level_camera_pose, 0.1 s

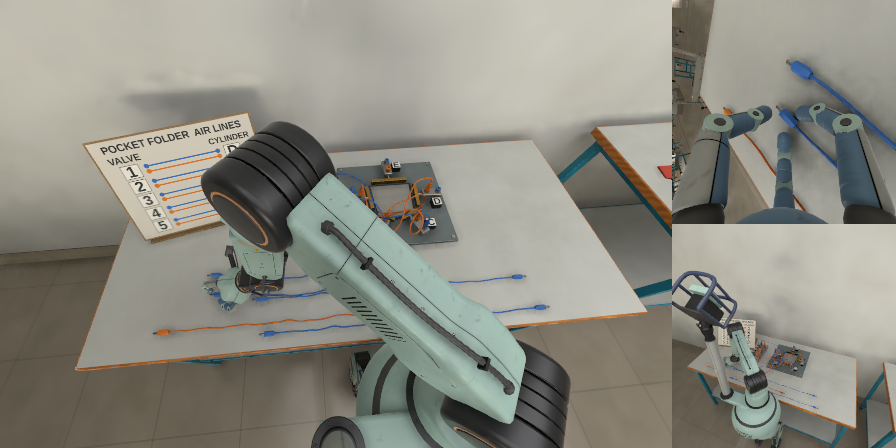R -326 724 198, -71 71 1, 71 71 -1, 33, tips 0 -24 147, 21 12 146, -21 12 146. Base. Head -5 60. Camera 1551, 0 87 50, 100 0 0
R418681300429571501571571499033t500500500i500500500m500500500 B500500500 E500500

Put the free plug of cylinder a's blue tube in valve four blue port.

R417683299429571501571571499011t500512500i490495500m510494500
